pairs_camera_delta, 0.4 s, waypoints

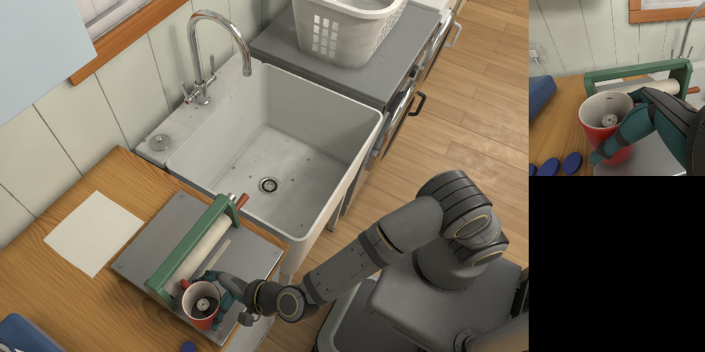R -123 266 803, -69 63 35, -43 -75 50, 81, tips 12 -12 103, 18 90 104, 4 83 105. Camera 875, 0 -56 -83

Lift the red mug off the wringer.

position x=+0 y=+0 z=+0 grip=-36 thumb thumb_x=+1 thumb_y=+36 thumb_z=+4 index index_x=-1 index_y=-22 index_z=+5 middle middle_x=+0 middle_y=-12 middle_z=+0
